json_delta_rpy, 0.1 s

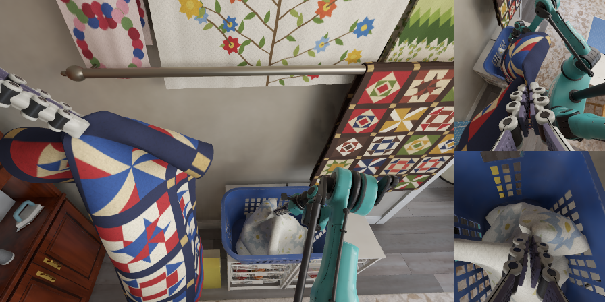R 568 -266 332, 18 46 -87, 91 -42 -3, 3. L 270 184 1142, 14 -56 -82, -84 -51 20, 2. Head -2 46. Camera 56 -3 1306, 69 -2 -72, -3 -100 0

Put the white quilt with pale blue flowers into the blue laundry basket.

{"right": {"position": {"x": 0.2, "y": -0.2, "z": -8.9}, "rotation": {"roll": 0.3, "pitch": 0.2, "yaw": 0.1}, "grip": 0.05}, "left": {"position": {"x": 8.8, "y": -8.6, "z": -0.6}, "rotation": {"roll": 0.1, "pitch": -0.7, "yaw": 0.1}, "grip": 0.00}}
